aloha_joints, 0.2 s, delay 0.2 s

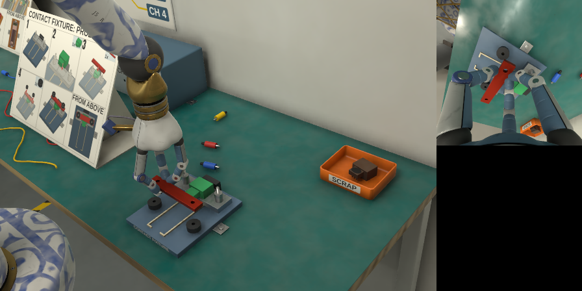R joints -8 28 -9 121 8 31 -7, 446 2 76, 0 0 -100, 100 0 0, 11, tips 0 -29 146, 5 3 146, -5 3 146. Torso joints 527. Base. Camera 8 -615 651, 57 60 -57, 67 -73 -11
[-0.135, 0.494, -0.151, 2.117, 0.137, 0.541, -0.116, 0.08, 0.000, -0.029, 0.146, 0.005, 0.003, 0.146, -0.005, 0.003, 0.146, 0.527, 0.000, 0.000, 0.000]

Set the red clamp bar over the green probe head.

[-0.185, 0.602, -0.190, 1.895, 0.100, 0.657, -0.029, 0.14, 0.000, -0.008, 0.137, -0.019, -0.011, 0.125, 0.020, -0.012, 0.125, 0.527, 0.000, 0.000, 0.000]
